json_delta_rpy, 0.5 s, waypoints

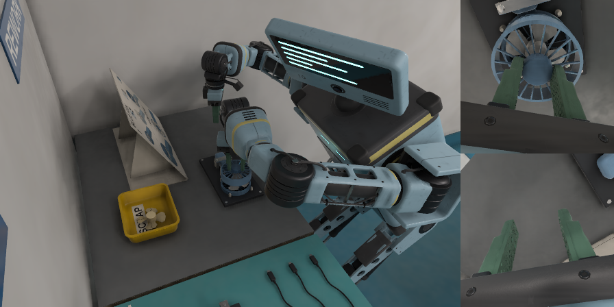R 392 -398 928, 0 1 -100, 40 92 1, 46. L 411 -138 895, -1 0 -100, -91 41 1, 31. Base. Camera 725 701 1648, -26 -74 -62, -94 33 0

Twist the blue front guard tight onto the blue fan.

{"right": {"position": {"x": -0.1, "y": 0.7, "z": -0.1}, "rotation": {"roll": -0.1, "pitch": 0.0, "yaw": 0.0}}, "left": {"position": {"x": 0.3, "y": 0.5, "z": -13.5}, "grip": 0.00}, "base": {"forward": 0.1, "left": 0.0, "turn_left": 0.0}}
